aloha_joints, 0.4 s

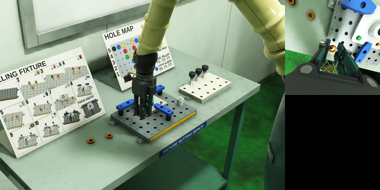R joints 140 1 -23 124 39 -22 -15, 570 -402 110, 1 0 -100, -64 -77 -1, 23. Torso joints 700. Camera 488 776 913, 6 -85 -53, -100 -9 3
[2.448, 0.024, -0.395, 2.170, 0.679, -0.385, -0.270, 0.20, 0.700]

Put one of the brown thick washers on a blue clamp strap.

[2.496, 0.146, -0.525, 2.209, 0.614, -0.358, -0.396, 0.00, 0.700]
